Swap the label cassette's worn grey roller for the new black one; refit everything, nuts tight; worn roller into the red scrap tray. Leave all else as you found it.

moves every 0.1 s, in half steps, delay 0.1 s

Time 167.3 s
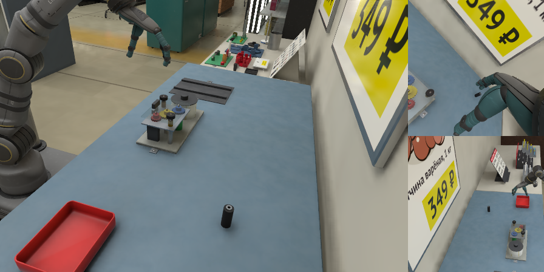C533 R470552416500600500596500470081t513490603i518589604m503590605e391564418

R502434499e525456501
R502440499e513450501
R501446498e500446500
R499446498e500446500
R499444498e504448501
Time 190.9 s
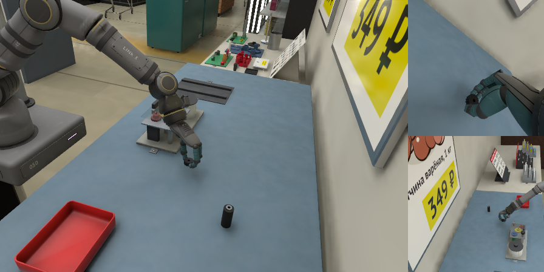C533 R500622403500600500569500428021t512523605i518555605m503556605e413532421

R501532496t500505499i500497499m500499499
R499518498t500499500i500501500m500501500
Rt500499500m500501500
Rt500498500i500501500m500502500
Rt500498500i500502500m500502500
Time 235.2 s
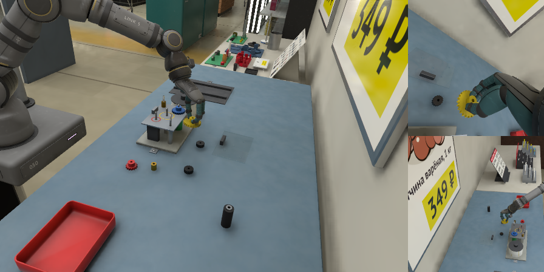C533 R500600428500600500568500427013t513526604i518552605m504550605e408529427

R564584432
R558578438
R546570454
R531560469
R516550481
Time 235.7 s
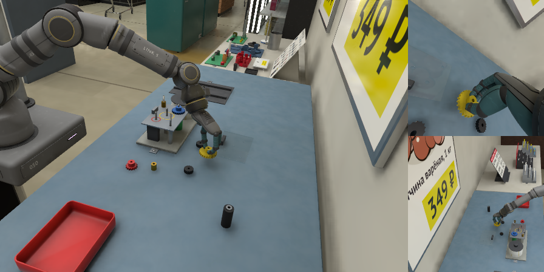C533 R514618414499600500568500427012t513526604i518551605m504550605e421541424

R508542492t501508498i499495499m500497499
R501532496t501504499i499497499m500499499
R499520498t500501500i500499500m500499500
Rt500499500i500501500m500501500
Rt500499500m500502500
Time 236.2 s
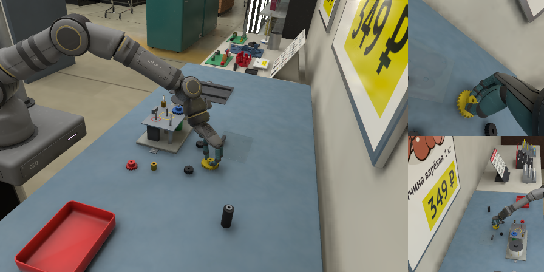C533 R516626412500600500568500427014t513525605i518552605m504551605e424546424

R500500500t500498500i500502500m500503500
Rt500498500i500503500m500503500
Rt500493500i500508500m500509500
Rt500494500
hold
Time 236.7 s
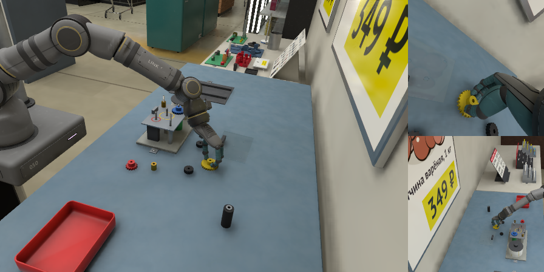C533 R516626412500600500568500427025t513520605i518558606m503557605e424547424

Rm500503500
R499496498
R499480498
R496462501m500499500
R488444516m500499500
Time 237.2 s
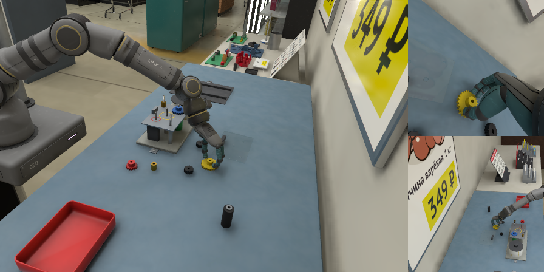C533 R516625412500600500568500427032t513517605i518561606m503562605e424546424

R477434535
R461432561t500501500
R449436578
R440438591
R437440596
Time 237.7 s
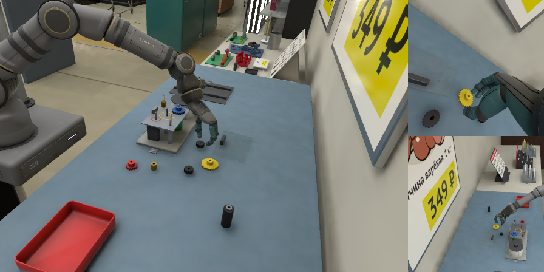C533 R510612421500600500568500427031t513517605i518561606m503561605e418538427

R438440598
R438442598
R438452598
R436464599
R443482588
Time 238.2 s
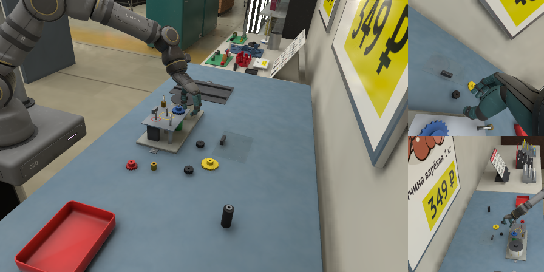C533 R496600444501600500568500427031t513518605i518561606m503561605e407529433

R453500571
R471520545
R484534523
R494540508
R498538501t500503500i500497500m500497500
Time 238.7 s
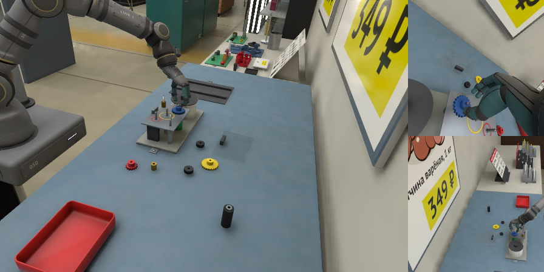C533 R488602457500600500568500427031t513518605i518561606m503561605e403528437

R499526498t500505500i500494500m500495500
R499514498t500505500m500495500
Rt500505500i500494500m500495500
Rt500504500i500494500m500495500
Rt500504500i500494500m500495500
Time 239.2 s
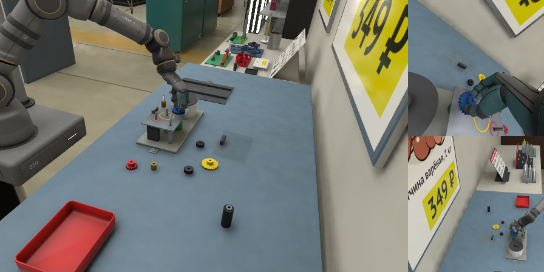C533 R488606457500600500568500427019t513524605i518555606m504555605e405530438

Rt500504500i500494500m500495500
Rt500499500i499499500m500495500
Ri499500499m500494500
Rt500506498i499494498m500499499
R499500498t501512497i500491497m500499498
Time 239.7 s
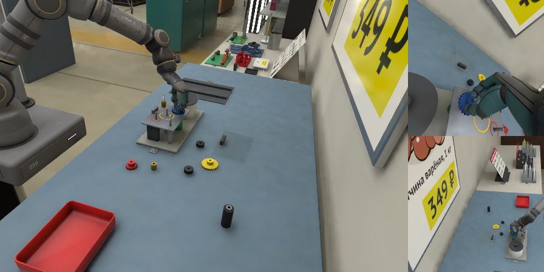C533 R488606457500600500568500427015t513523605i518552606m503549606e405530438

hold
Rm500498499
hold
hold
R499482498
R501462498
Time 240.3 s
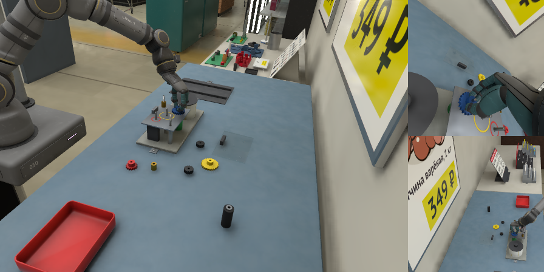C533 R488606457500600500568500427013t512525605i519551606m503550605e405530438

R503442497
R510436497500498500500
R531454493500490500500
R559480488500480500500
R585516483500474500500
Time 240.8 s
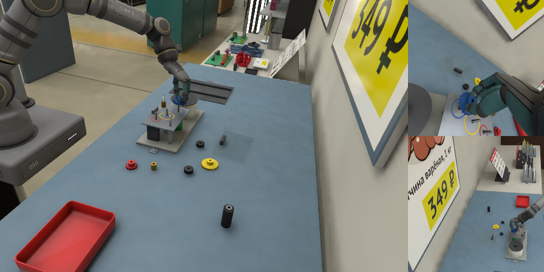C533 R490597457500600500569500428013t512525605i519551606m503550605e403528437

R597546482500470500500
R593574483500472500500t501512497i499491498
R581590484500476500500t501513496i499490497m500497498
R559596488500482500500t502514496
R539592491501488498500
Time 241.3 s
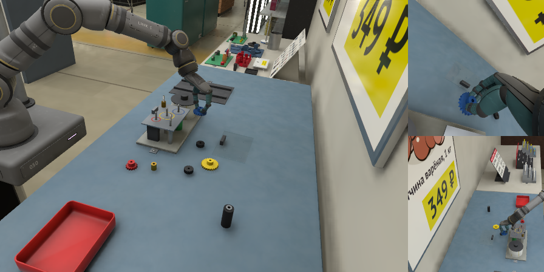C533 R508606454499600500582500442012t512526605i519551606m503550605e415539437

R522578496
R512562497m501496499
R505548496t501509497i499492497m501497499
R501538498t501507498i499494498m500498499
R499526498t500502499i500498499m500499499
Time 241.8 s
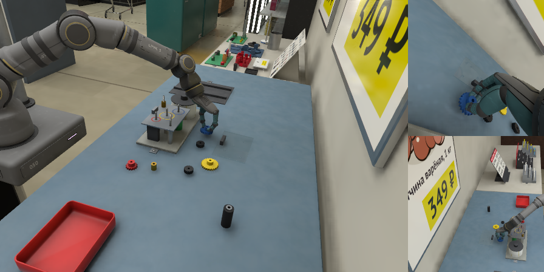C533 R513621453500600500584500447012t513526604i519550606m503550605e421547438

Rt500501500i500501500m499501500
R499506498t500499500i500501500m500502500
Rt500499500i500502500m500502500
Rt500498500i500502500m500503500
Rt500495500i500507500m500506500
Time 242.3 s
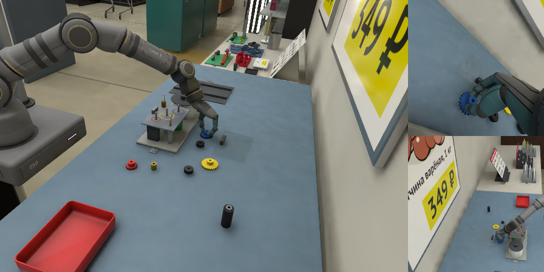C533 R514626453500600500585500447015t512524605i519552606m503551605e422549439

Rt501492500i499510500m500509501
Rt501495500i499509499
hold
Ri499501500
R499486498
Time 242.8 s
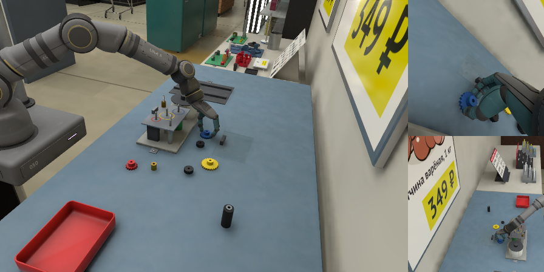C533 R514626453500600500585500447032t513517605i518562605m503561606e422549439

R498468499i500499500
R494442500t500502500i500499500m501499500
R486420502500502500500i500497500
R472402506500504500500i500498500e469450486
R454390513500508500500e457440487
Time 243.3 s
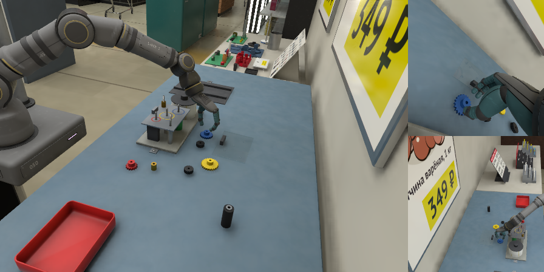C533 R513618453500600500584500446030t513518605i518561606m504561606e420545438

R430394517500514500500
R407408524500518500500
R388430529501522502500
R376450532501524502500
R378470532499524502500
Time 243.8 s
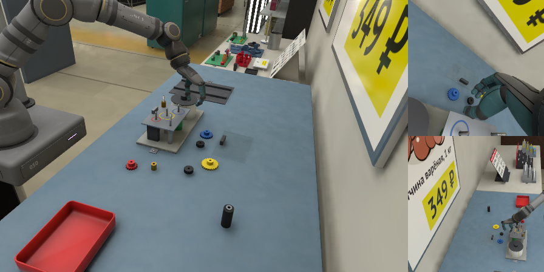C533 R498598457501600500579500438028t513519605i518560605m504560606e407531436

R388488529499524502500
R411506522499518502500
R442526514501512502500
R469540507
R488548501
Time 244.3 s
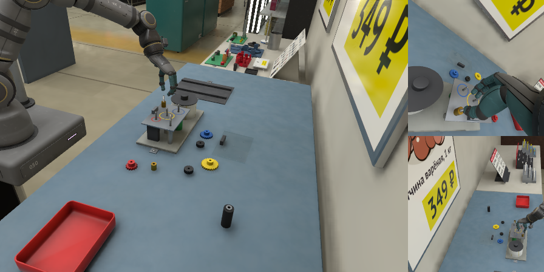C533 R477595463500600500570500428028t513519605i518560605m504560606e396524436

R496548499
R499546498
R501536498t500505500i500495500m500494500
R501522498
Rt500505500i500494500m500494500
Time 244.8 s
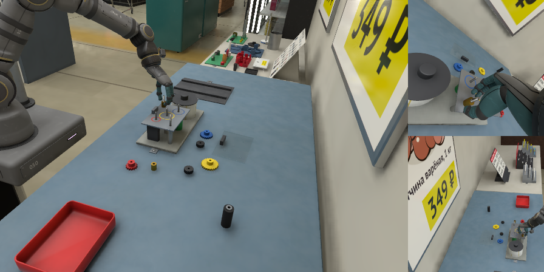C533 R475605464500600500568500427027t513520605i518559605m504559606e398525438

Rt500504500i500494500m500494500
Rt500504500i500494500m500494500
Rt499504500i500494500m500494500
Rt499505500i500494500m500494500
Rt499500500i500499500
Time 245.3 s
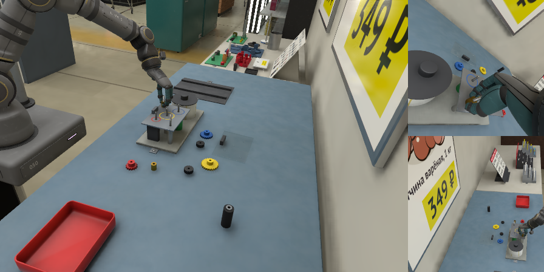C533 R475607464500600500568500427012t513526605i518550606m504550606e398526438

Rt501506498i500496498m500498498
Rt501511496i499494497m500497497
R499500498t501513496i499493497
Rt501511497
Ri500493498
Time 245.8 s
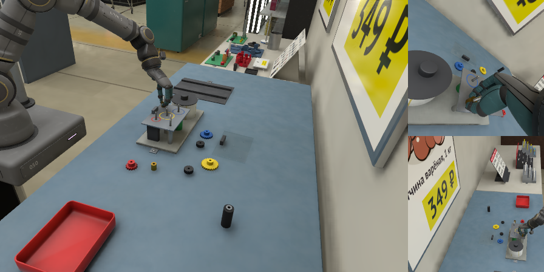C533 R475607464500600500568500427008t513527604i518549605m504548605e398526438

hold
R499496498
R499480498
R499462498
R501442498t500511496i499492497m500496498
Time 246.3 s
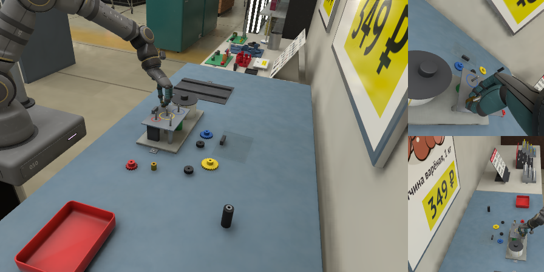C533 R475607464500600500568500427008t513528604i518549606m504548605e398525438

R500430494
R502428483500502500500
R506438467500504500500
R511460435500508500500
R517484404500510500500
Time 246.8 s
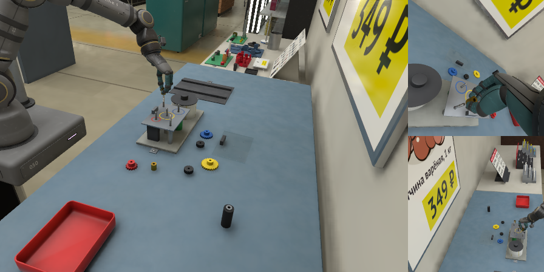C533 R475594463500600500568500427008t513528604i518548605m503548605e394523435

R521500380500512500500
R523508371500514500500
R524510369500514500500
R524512369500514500500
R523522371500514500500
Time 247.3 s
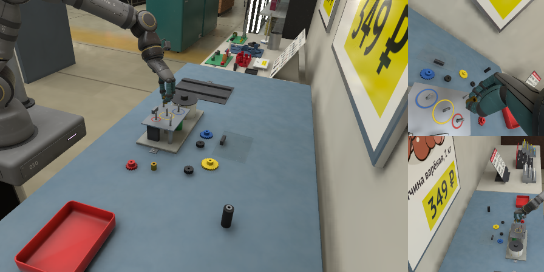C533 R479592439500600500561500421008t513528604i518548605m503548605e393520428

R522534376500512500500
R520556385500512500500
R518572393500510500500
R518584400500510500500
R517586404500510500500
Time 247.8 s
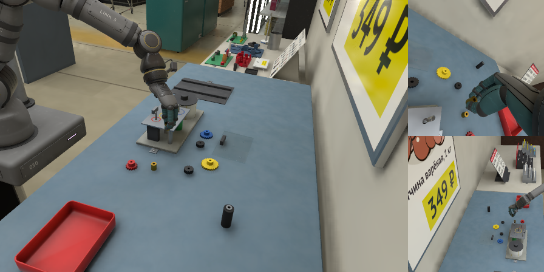C533 R484601414499600501554501416008t513528604i518548605m503548605e397521424

R515584411499510498500
R512578422499510498500
R509566443
R506556463
R503546481
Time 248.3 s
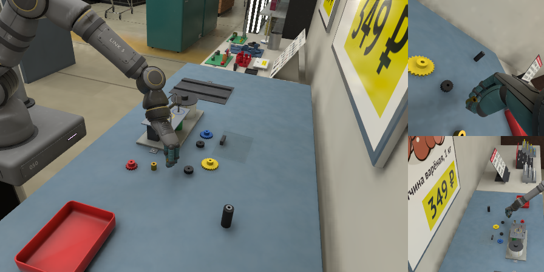C533 R487618396500600500548501412008t513528604i518548605m503548605e407527423

R500540492t501508498i499494498m500497499
R499528496t500503499i500498499m500499499
Rt500499500i500501500m500501500
R500506500t500499500i500501500m500502500
Rt500498500i500502500m500502500
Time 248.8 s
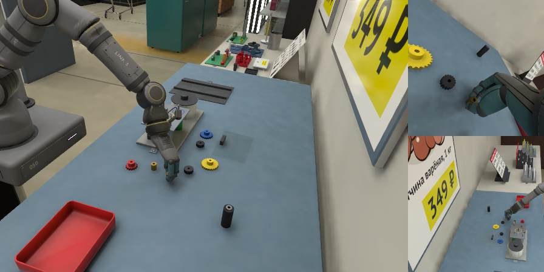C533 R487626394500600500547500412009t513527604i518549605m503549605e411531423

Rt500498500i500502500m500503500
Rt500494500i500508500m500507500
Rt500492500i500510500m500509500
Rt500495500i500508500
Rt500497500
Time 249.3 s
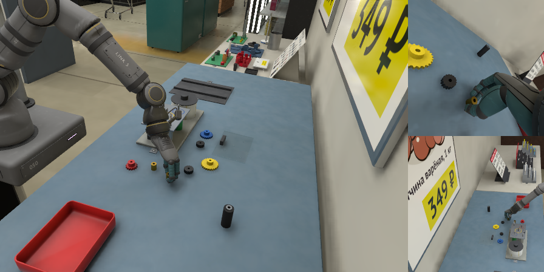C533 R487626394500600500547500412019t513523604i518554606m503554605e411531423

hold
R499488498
R499472498
R497450505500498500500t500502500i500498500
R492434517498494499500t500506499i500495499m500498500
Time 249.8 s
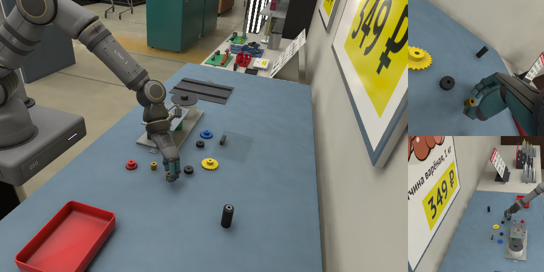C533 R487624394500600500547500412029t513519604i518560606m503560605e410530423

R486424539495486497500t500501500i500498500m501500500
R476420565493476496500t500505499i500496499m500498499
R471420583492468494500t500500501i499500500m500498500
R467420592490464492500t500502500i500498500m500499500
R464422597489464491500t501506499i500496499m500498500
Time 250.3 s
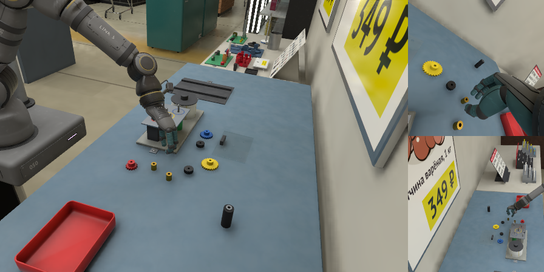C533 R483608405504600496560495420022t513523604i518556605m503558605e399522424

R463426599489464491500t500499500i500501500m500499500
R462440602489464491500
R462458604491462490500i500503501
R460476604492460488500
R461490606492458488500
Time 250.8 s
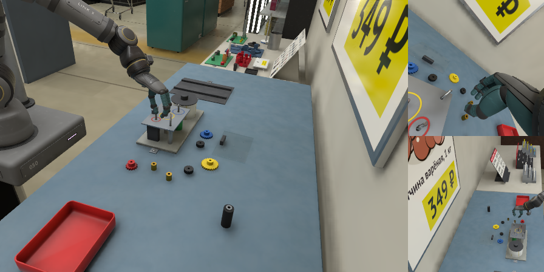C533 R476595427513599490578484440022t513522604i518557605m503557605e383516423

R461496608492458488500
R461500608492458488500
R464506597494464487500
R471520574495470491500
R480534549498480494500
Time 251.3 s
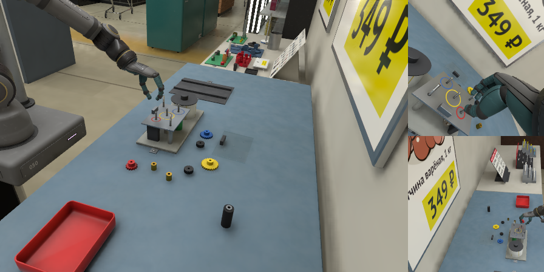C533 R468594449526596490590473466022t513522604i518557605m503557605e376515422

R490544525
R496538509
R500524500
hold
hold
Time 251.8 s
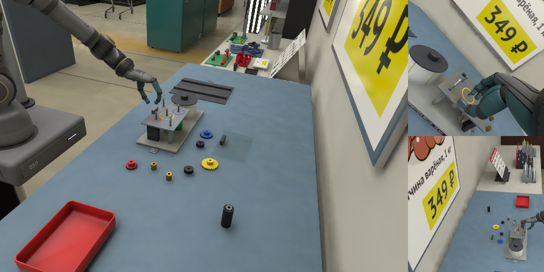C533 R466601454528596492592471472022t513522604i518557605m503557605e379516425

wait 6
R501500498
hold
hold
R505512496
R509524495
R512532497500502500500
R512532497t500503500i500497500m500498500
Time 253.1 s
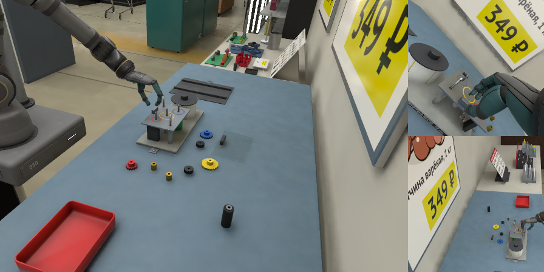C533 R467603454528596492592471472022t513522604i518557605m503557605e381516426

R507522496t500505500i500495500m500496500
R505514496i500494500m500496500
Rt500504500i500494500m500496500
Rt500504500i500494500m500496500
Rt500504500i500494500m500496500
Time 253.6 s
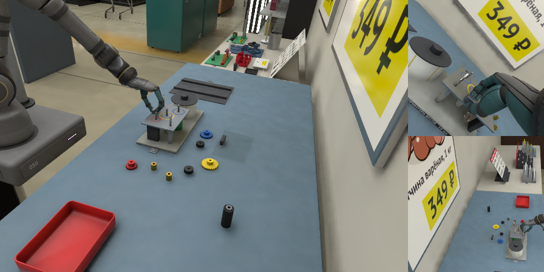C533 R469608453528596491591471471014t513526604i518552606m503553605e384517428

Rt500504500i500494500m500495500
Rt500499500i500499499m500495500
Rt500502500i500498499m500499500
Rt501507498i499494498
Rt501513496i499491498m500499499
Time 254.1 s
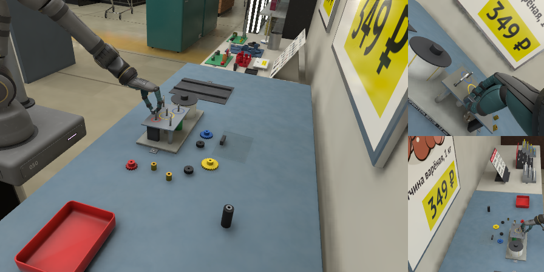C533 R469608453528596491591471471008t513527605i518548606m503548606e384517428

Rt501516494i499489496m500497498
Rt501514495
Rt501514495i499488495m501496498
hold
hold
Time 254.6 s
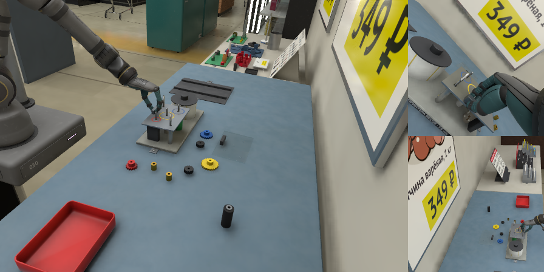C533 R469608453528596491591471471006t512529604i517547606m503548605e384517428

R499480498
R499460498
R499440498
R499428498
R501422496
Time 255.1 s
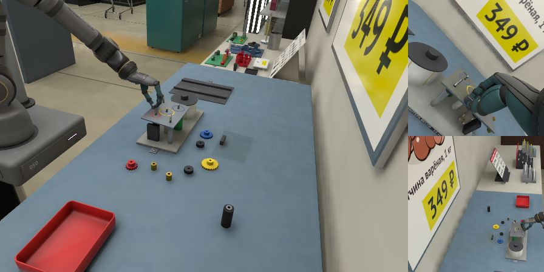C533 R469602453528596491591471471006t512529604i517547606m504549605e381516426

R501424489
R507440465499508498500
R515460436498520499500
R522482405498530499500
R526496385495534497500t503513496m500494497
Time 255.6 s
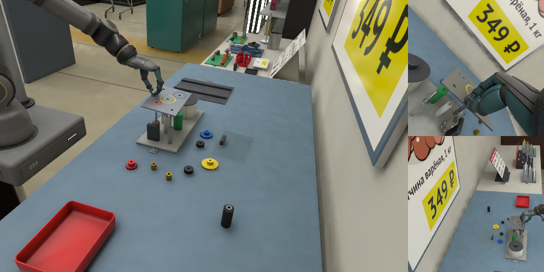C533 R470589447527596489589471466006t512529604i517547606m504549605e375515421

R528506374495536497500
R528510370495538497500
R527518372495538497500
R528528374497538497500
R527544380495536497500
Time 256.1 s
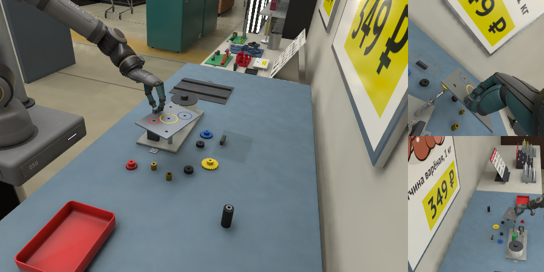C533 R476591420524595479577468444006t512529604i517547606m504549605e378515421

R524560385495534497500
R524570392496532499500
R523574394496530499500
R523576396496530499500
R523576396495530497500
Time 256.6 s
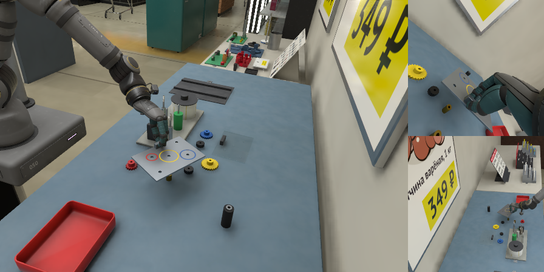C533 R481605397519594471561466428006t512529604i517547606m504549605e392519423

R521574403497530497500
R518570414498526499500
R514562436498518499500
R510554460498512499500
R505544480
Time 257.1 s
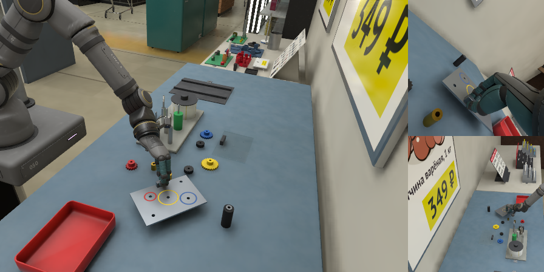C533 R485620379514593466546464419006t512529604i517547606m504548605e409529424

R501538489t502511497i500492497m500496498
R499526496500500500500t501504499i500497499m500499499
R499514498t500499500i500501500m500501500
Rt500499500i500501500m500501500
Rt500498500i500501500m500502500
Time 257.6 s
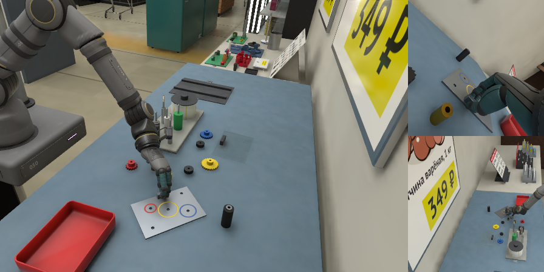C533 R485626377514593466544463418008t513529604i517548606m504550605e414533424

Rt500497500i499502500m500502500
Rt500493500i499507499m500506500
Rt500489500i500511499m500507500
Rt500489500i501508499
Rt501490500
Rt501491500i501500500
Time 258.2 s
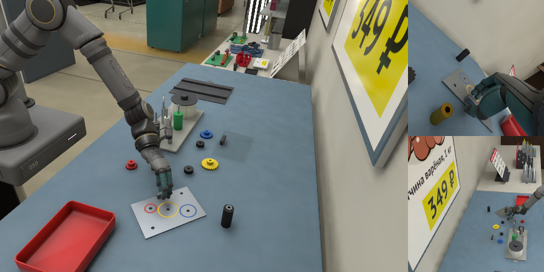C533 R485626377514593466545463418024t512521604i517559605m504558605e414533424

R500492500
R500474500
R498452509501496502500t500489501i500505500m500506500
R494436522503490503500t500498501
R488432547505480505500t500501501
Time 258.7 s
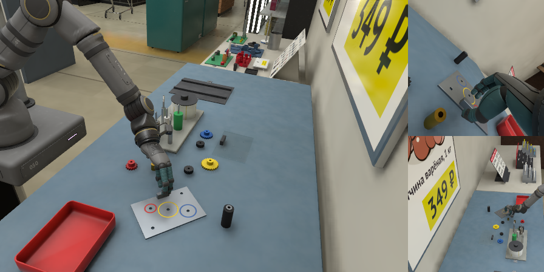C533 R485621378513593466546464419037t513511604i518560605m504561606e412531424

R482436571510470508500t500505500
R479442591513462511500
R478444601514458513500
R478444601514456513500
R479444603514456513500
